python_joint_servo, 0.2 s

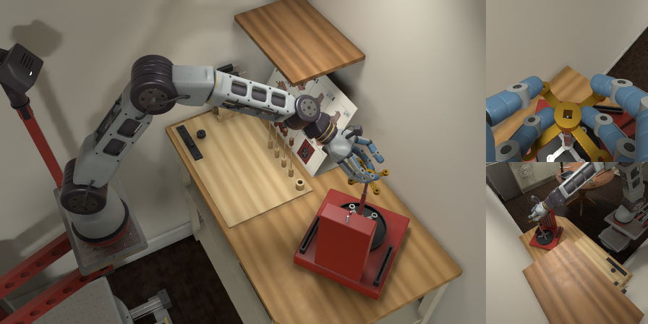R joints 21 31 87 115 -25 -11, 987 -373 343, 53 -61 -58, -75 -66 2, 43, tips 18 -30 146, 18 30 147, -18 20 150, -18 -19 150. Torso joints 391. Base. Camera 336 -1010 1421, 26 59 -77, 89 -45 -5
arm.servo_j([0.371, 0.549, 1.511, 2.012, -0.433, -0.198])
arm.gripper.move(0.043)
arm.move_thumb(0.018, -0.030, 0.146)
arm.move_index(0.018, 0.030, 0.147)
arm.move_middle(-0.018, 0.020, 0.150)
arm.move_ring(-0.018, -0.019, 0.150)
torso.move(0.391)
base.move(0.000, 0.000, 0.000)

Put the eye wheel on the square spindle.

arm.servo_j([0.371, 0.553, 1.516, 1.994, -0.429, -0.178])
arm.gripper.move(0.044)
arm.move_thumb(0.018, -0.030, 0.147)
arm.move_middle(-0.018, 0.006, 0.147)
arm.move_ring(-0.018, -0.005, 0.146)
